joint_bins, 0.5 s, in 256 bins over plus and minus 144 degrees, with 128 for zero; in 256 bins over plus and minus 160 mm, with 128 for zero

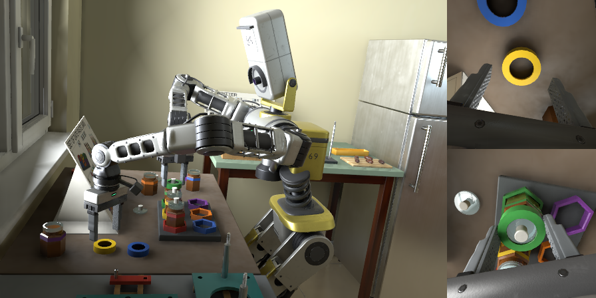R joints 110 19 -108 112 -76 73 -25, 351 -25 106, 0 0 -100, -92 -40 0, 56. L joints 105 35 -124 74 -70 70 -4, 537 249 55, 0 0 -100, 59 80 0, 74. Torso joints 299. Base. Camera 438 1290 544, -18 -96 -23, -98 16 10

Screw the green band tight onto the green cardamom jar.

132 126 123 128 132 123 182 102 128 128 128 128 128 128 128 172 129 128 128 128
